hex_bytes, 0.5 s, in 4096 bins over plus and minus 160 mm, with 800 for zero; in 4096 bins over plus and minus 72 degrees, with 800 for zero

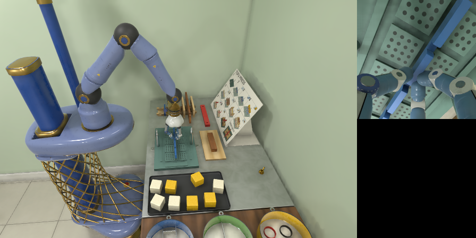R -35 755 841, -1 100 -3, 100 1 7, 4, tips 0 -13 147, 6 6 145, -6 6 144. Base. Camera 817, -1 60 80, 100 2 0

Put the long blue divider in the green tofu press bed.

8027FF82382080F7FDFFF800800800800800800800800800800800800
